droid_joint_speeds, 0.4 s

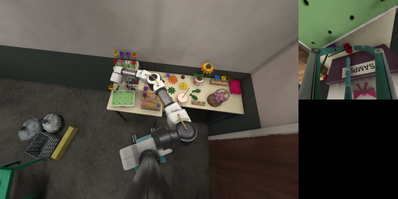R joints 75 3 -101 47 -112 72 -139, 669 -1 45, 21 -21 -95, 97 19 17, 44, tips 0 -28 199, 25 14 199, -24 14 199. Torso joints 474. Base. Camera 32 -23 1173, 34 -12 -93, -34 -94 0

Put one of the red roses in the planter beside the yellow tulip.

[-0.03, -0.02, 0.00, -0.08, 0.00, -0.04, -0.04, 0.76, 0.000, -0.012, 0.004, 0.015, 0.008, 0.004, -0.017, 0.010, 0.004, 0.000, 0.000, 0.000, 0.000]
